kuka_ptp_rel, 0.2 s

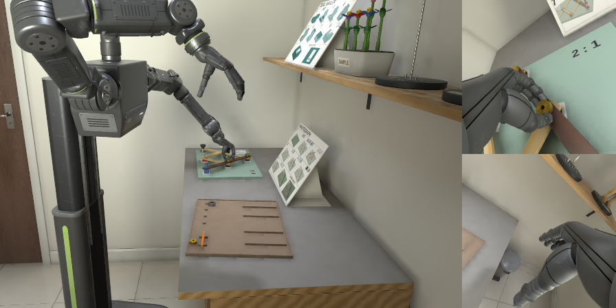R joints -2 123 23 116 -74 62 -141, 454 -305 526, 0 0 -100, 100 0 0, 81, tips 13 -10 103, 18 89 104, 3 90 105, -11 90 102, -24 88 86. L joints 40 84 -88 83 27 -23 92, 391 595 60, 0 0 -100, -80 -60 0, 17, tips 13 -24 104, 20 -55 105, 6 -53 105, -8 -34 48, -18 -34 43. Torso joints 859. Base. Camera 565 -1196 657, -8 95 -30, 99 10 3

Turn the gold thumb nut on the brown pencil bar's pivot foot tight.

L: PTP_REL {A1 0.04, A2 -0.02, A3 0.06, A4 0.11, A5 0.14, A6 -0.45, A7 0.22}
L: GRIP(3.3)
L: SET_thumb({thumb_x 0.0, thumb_y 11.1, thumb_z 3.0})
L: SET_index({index_x 0.5, index_y -5.5, index_z 1.0})
L: SET_middle({middle_x 0.1, middle_y -6.1, middle_z 2.1})
L: SET_little({little_x 0.4, little_y 1.0, little_z 1.0})
